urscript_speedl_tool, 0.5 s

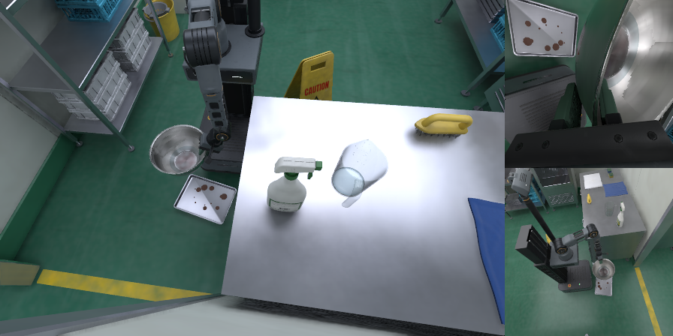R -257 921 561, -57 82 -2, -82 -57 -5, 25. Camera 1551, -4 89 45, 100 4 0

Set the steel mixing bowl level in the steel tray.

speedl(in_tool([-0.001, -0.115, 0.198, 0.00, 0.00, 0.00]), a=5)
rq_move(255)
